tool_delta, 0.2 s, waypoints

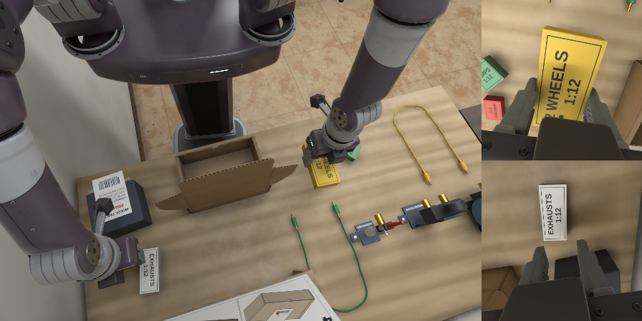R -225 607 13, 0 100 0, -96 0 -30, 38. L 207 623 253, 0 100 0, -98 0 -20, 57. Base. Camera 729, 1 93 37, 100 -2 0

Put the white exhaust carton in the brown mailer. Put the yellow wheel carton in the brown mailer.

R499500501500500501515 L499500499500500500490 B500500500
